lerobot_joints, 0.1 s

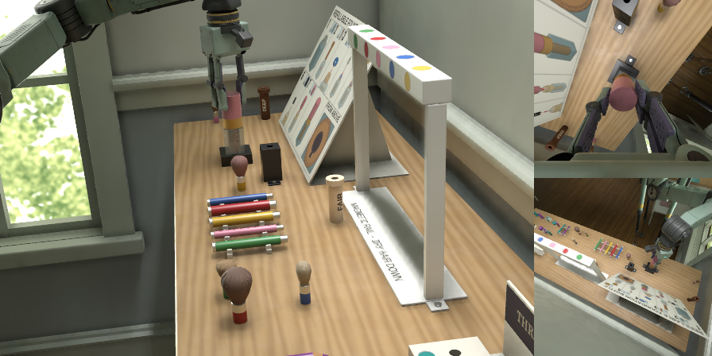R joints -74 104 77 96 75 101 33, 688 202 136, 0 0 -100, -85 -52 0, 38. Torso joints 553. Camera 705 -1260 517, 3 93 -36, 100 -6 -7
{"j1.pos": -73.7, "j2.pos": 103.6, "j3.pos": 77.0, "j4.pos": 96.5, "j5.pos": 74.9, "j6.pos": 100.9, "j7.pos": 32.7, "grip.pos": 32, "t1.pos": 552.6}

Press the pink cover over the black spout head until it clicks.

{"j1.pos": -73.7, "j2.pos": 103.8, "j3.pos": 76.8, "j4.pos": 96.2, "j5.pos": 74.4, "j6.pos": 101.2, "j7.pos": 32.7, "grip.pos": 25, "t1.pos": 551.9}
